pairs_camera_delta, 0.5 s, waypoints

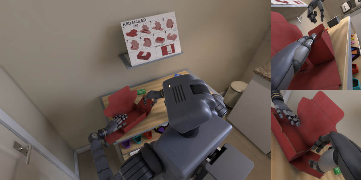R 99 103 1058, -24 67 71, -94 -34 0, 28, tips 15 25 124, 24 68 125, 6 69 126, -10 40 66, -22 40 59. L -103 287 1061, 54 32 78, -47 88 -3, 30, tips 57 -104 74, 26 -143 97, 4 -153 102, -17 -145 97, -40 -124 83. Base. Camera 940, -7 -73 -69

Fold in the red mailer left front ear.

R: position x=+37 y=-52 z=+43 rotation rx=-0.2 ry=-23.4 rz=-7.3 thumb thumb_x=-1 thumb_y=+1 thumb_z=+0 index index_x=+0 index_y=+0 index_z=+1 middle middle_x=+0 middle_y=+0 middle_z=+0 ring ring_x=+0 ring_y=+0 ring_z=+0 little little_x=+0 little_y=+0 little_z=-1 | L: position x=+2 y=+8 z=+6 rotation rx=-1.2 ry=+0.6 rz=-0.4 grip=+2 thumb thumb_x=+2 thumb_y=+2 thumb_z=+2 index index_x=+0 index_y=-1 index_z=-1 ring ring_x=+0 ring_y=+0 ring_z=+0 little little_x=-1 little_y=+4 little_z=+6
